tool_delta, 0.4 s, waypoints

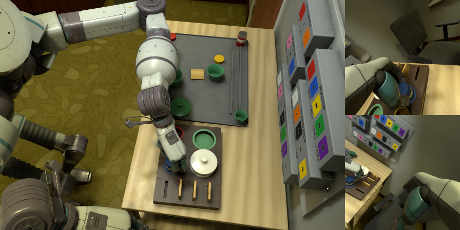R -135 739 146, 0 100 0, 99 0 -12, 119, tips 21 -14 152, 30 130 154, 6 130 155. L -8 972 431, 0 100 1, -61 -1 79, 38, tips 22 -26 153, 34 -83 155, 9 -86 154. Base. Camera 1060, 0 84 54, 100 1 0

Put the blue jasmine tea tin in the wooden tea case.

R500500500 L500500502500500500485t500487498i499506499m500506498 B500500500
